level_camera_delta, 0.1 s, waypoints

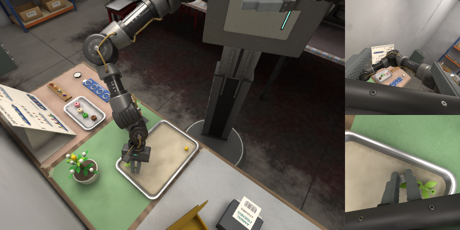R -159 833 324, -13 91 -40, -99 -10 10, 13. L 158 172 475, -99 7 14, 11 -27 96, 110. Camera 865, 0 80 60, 100 0 0

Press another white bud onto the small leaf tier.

R500506500500500500510 L500500501
